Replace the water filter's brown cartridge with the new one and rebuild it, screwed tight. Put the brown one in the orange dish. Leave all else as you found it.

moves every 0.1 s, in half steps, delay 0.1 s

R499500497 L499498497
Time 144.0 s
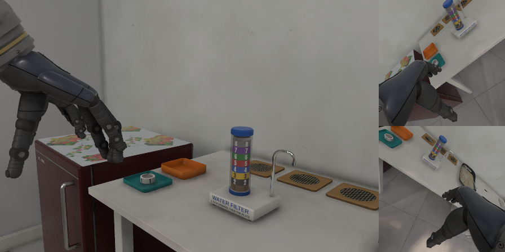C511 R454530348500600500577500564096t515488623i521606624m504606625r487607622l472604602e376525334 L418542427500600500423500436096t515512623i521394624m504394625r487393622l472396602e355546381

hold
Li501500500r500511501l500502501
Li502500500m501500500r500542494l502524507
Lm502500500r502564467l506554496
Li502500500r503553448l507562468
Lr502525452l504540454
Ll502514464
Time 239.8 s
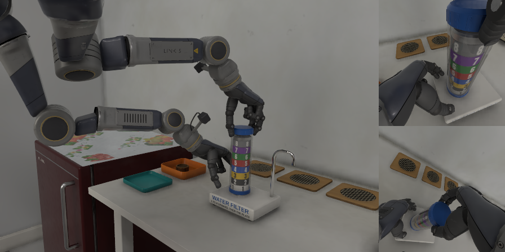C511 R531543457500600500594500533052t515513624i524580625m506580625r490541558l479540552e436496414 L523581465536584460427499432073t515497624i524410626m506409625r490460566l478461560e412537439

R500502500500580500500e518496506
R500502500500586500500
R501500498500590500500r499501499l500501499
R501500498498586499500
R502500497498576499500t503517498i499492499m500493499r500501499
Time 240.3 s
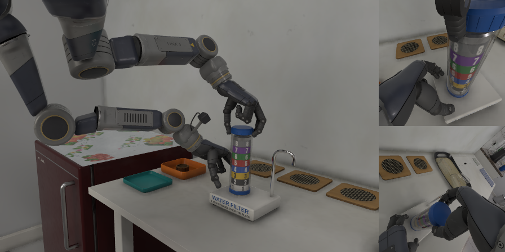C511 R531543458500600500590500456052t513513624i524580625m506581625r490542556l478542551e446494417 L524581465536584460427499432073t515497624i524410626m506409625r490460566l478461560e412536439

R502498497500556500500t501504500i500498500m500498500r501500500l500499500
R500498496500532500500t501499500i500501500m500501500r501499501l500499501
R500500496499502502500t501498500i500503500m500502500r500499501e508494502
R499500497499472502500t501498500i500504500m500504500e476504497
R499500497499446502500t501496500i500505500m500505500r500500501
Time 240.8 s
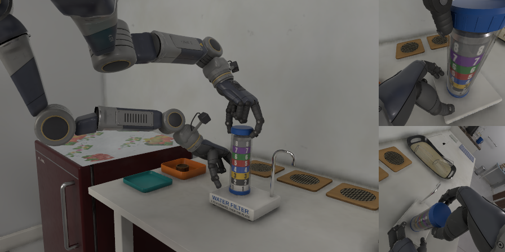C511 R531543458500600500579500438057t513510624i524582625m506582625r491541557l478541552e453491419 L524581465536584460427499432073t515497624i524410626m506409625r490460566l478461560e412536439

R498500496499428502500t501496500m500503500r500498503l500500503
R498500496502416501500t501497500r500499506e441518482
R497500498502412501500t501500500l501499503
R499500497500412500500i499500500r500500503l501498504e470508487
R502498497499412497500m501500500r500500502e496534484
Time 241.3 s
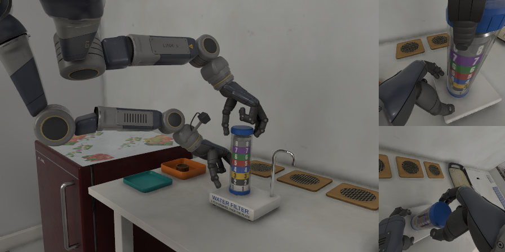C511 R530544458499600500599501515064t514507624i524586625m506586625r491540563l478540556e437495414 L523581465536584460427499432073t515497624i524410626m506409625r490460566l478461560e412536439

R503498495501412498500r500500502l500499504e524566475
R501498498500408500500l500500502e553582469
R498498499500402500500r500500502e573568474
R497502498500396500500
R497500498501392503500
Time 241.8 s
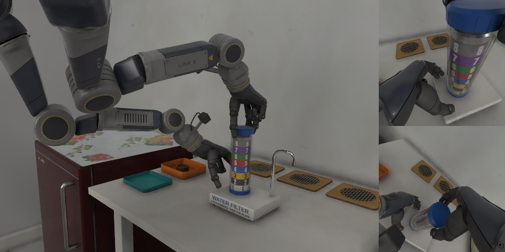C511 R531543457501600499551500586064t515507624i523586625m507586625r491540566l478539559e450511408 L524581465536584460427499432073t515497624i524410626m506409625r490460566l478461560e412536439

R497500498501390503500
R497500498501390503500e605474511
R498500496499390502500e604456512
R498498496499392502500
R498496496501402503500
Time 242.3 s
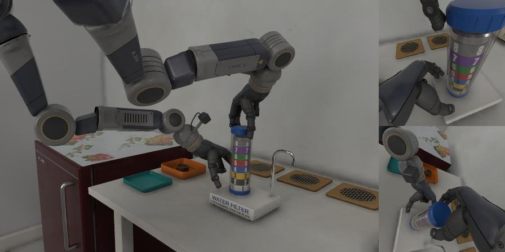C511 R531544458501600500461501592064t515507624i523586625m507586625r491540566l478539559e471506411 L524581465536584460427499432073t515497624i524410626m506409625r490460566l478461560e412536439

R499498495502418501500t500505500i500496500m500496500
R498498496500442500500i500495500m500495500
R498498496500462500500t500505500i500495500m500495500
R498498496500482500500t500505500i501500500m500501500
Ri500501500m500501500
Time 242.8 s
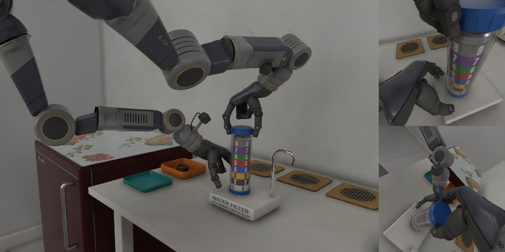C511 R531544457500600500416500554056t515512624i524583625m507583626r491540566l478539559e491497408 L524581465536584460427499432073t515497624i524410626m506409625r490460566l478461560e412536439

R499498497500500500500i500498500m500497500
Rt501512499i499492500m500491499r499501498l501500499
Rt502521497i499487499m500487497r500500497l501500497
R498498499500502500500t502523496i499486499m499486497
R499498497500514500500t502525495i499486498m499486496r500500497e490502506
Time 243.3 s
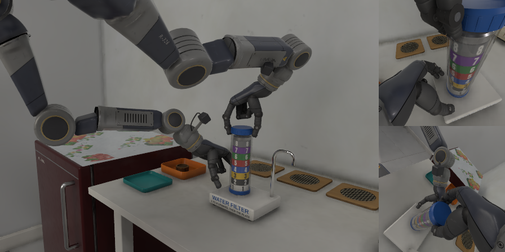C511 R531544457500600499416500554053t515514624i524581626m507582625r490540563l479539557e491497408 L524581465536584460427499432073t515497624i524410626m506409625r490460566l478461560e412536439

R499498497501530498500m499486497r500500497l501500498
R499498497501550498500m500486497l501501498
R499498497502570501500r500500497l500501498
R500498500502590501500l500500498e421532509
R500498500500604500500
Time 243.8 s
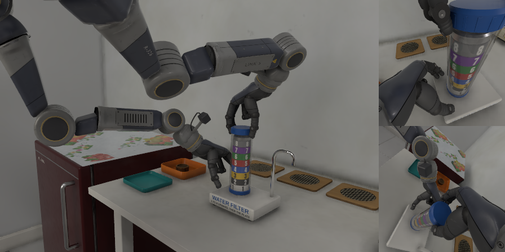C511 R531544457500600500457500590052t516514624i524581625m507582625r491540560l479540554e475505411 L524581465536584460427499432073t515497624i524410626m506409625r490460566l478461560e412537439

R501498498500608500500r500501498l500501498
R501500498500608500500e401524495
R501500498500610500500
R501500498500608500500t500525495r499501499l500501499e413506491
R501500498499602497500
